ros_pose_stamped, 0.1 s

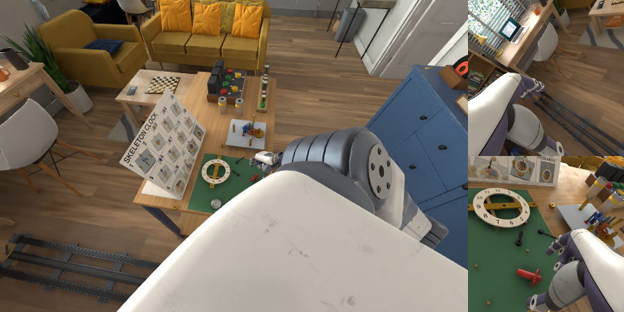R 266 -440 67, 6 20 -98, 95 -31 0, 51, tips 15 1 125, 15 90 125, 6 44 74, -10 40 66, -21 39 60. L 539 151 523, 0 0 -100, -100 0 0, 96, tips 15 12 123, 21 -106 124, 4 -106 125, -13 -107 122, -28 -104 102. Base. Head -52 55. Camera 95 -57 768, 36 -45 -82, -78 -62 0
right_pose: {position: {x: 0.2658, y: -0.4404, z: 0.0665}, orientation: {x: -0.806, y: -0.583, z: -0.084, w: 0.062}}
right_gripper: {position: 0.0514}
right_thumb: {thumb_x: 0.0149, thumb_y: 0.0005, thumb_z: 0.1247}
right_index: {index_x: 0.0146, index_y: 0.0900, index_z: 0.1254}
right_middle: {middle_x: 0.0064, middle_y: 0.0439, middle_z: 0.0743}
right_ring: {ring_x: -0.0098, ring_y: 0.0402, ring_z: 0.0662}
right_little: {little_x: -0.0210, little_y: 0.0388, little_z: 0.0597}
left_pose: {position: {x: 0.5394, y: 0.1509, z: 0.5226}, orientation: {x: 0.707, y: -0.707, z: 0.000, w: 0.000}}
left_gripper: {position: 0.0960}
left_thumb: {thumb_x: 0.0151, thumb_y: 0.0120, thumb_z: 0.1231}
left_index: {index_x: 0.0211, index_y: -0.1056, index_z: 0.1242}
left_middle: {middle_x: 0.0040, middle_y: -0.1062, middle_z: 0.1253}
left_ring: {ring_x: -0.0125, ring_y: -0.1069, ring_z: 0.1215}
left_little: {little_x: -0.0281, little_y: -0.1044, little_z: 0.1022}
base: {forward: 0.0000, left: 0.0000, turn_left: 0.000}
head: {pan: -0.901, tilt: 0.959}

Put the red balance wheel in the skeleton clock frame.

right_pose: {position: {x: 0.2666, y: -0.4400, z: 0.0625}, orientation: {x: -0.806, y: -0.583, z: -0.080, w: 0.057}}
right_gripper: {position: 0.0377}
right_thumb: {thumb_x: 0.0149, thumb_y: 0.0105, thumb_z: 0.1247}
right_index: {index_x: 0.0146, index_y: 0.0780, index_z: 0.1254}
right_middle: {middle_x: 0.0062, middle_y: 0.0440, middle_z: 0.0742}
right_ring: {ring_x: -0.0098, ring_y: 0.0399, ring_z: 0.0666}
right_little: {little_x: -0.0207, little_y: 0.0389, little_z: 0.0597}
